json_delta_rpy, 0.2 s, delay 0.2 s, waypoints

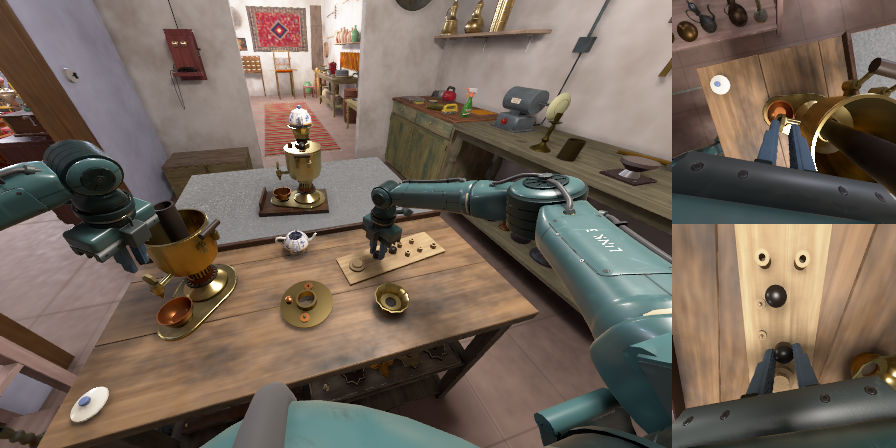R 564 -264 49, 0 0 -100, -91 -41 0, 25. L 501 292 219, 11 22 -97, 90 -43 0, 15. Base. Head -14 38. Camera 113 -21 551, 76 -19 -62, -24 -97 0

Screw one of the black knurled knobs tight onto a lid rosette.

{"right": {"position": {"x": -29.3, "y": 48.4, "z": 40.0}, "rotation": {"roll": 0.0, "pitch": -0.1, "yaw": 16.6}, "grip": 0.00}, "left": {"position": {"x": 0.0, "y": 0.2, "z": -0.4}, "rotation": {"roll": 0.4, "pitch": -0.1, "yaw": 0.5}}, "base": {"forward": -0.2, "left": 0.1, "turn_left": 0.0}}
